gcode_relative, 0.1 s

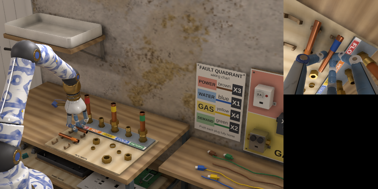R 537 123 47, 8 1 -100, 99 -7 8, 8, tips 0 -18 146, 9 7 143, -2 7 145. Base. Camera -629 -1033 994, 74 51 -44, 56 -83 -2

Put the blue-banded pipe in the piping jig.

G91 G1 X4.6 Y-8.9 Z5.3 A1.4 B-5.2 C-4.1 S6.8
